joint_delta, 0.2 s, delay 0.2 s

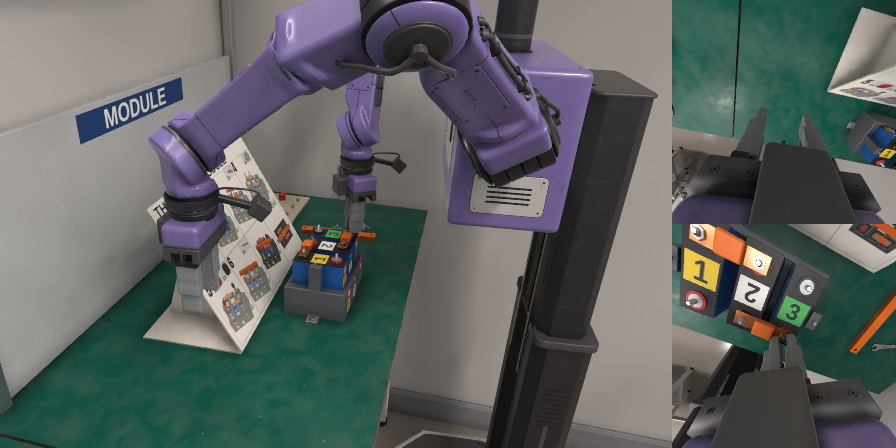R joints 146 -9 34 134 -40 -20 53, 298 -73 937, 1 0 -100, 50 -87 1, 9. L joints 149 43 11 110 -39 -64 43, 466 337 1013, 0 0 -100, -3 -100 0, 46. Torso joints 820. Base. Camera 195 943 1435, 12 -89 -44, -99 -15 3

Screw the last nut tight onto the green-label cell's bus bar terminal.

R492509500500471495464515 L500500500499501499500500 B500500500
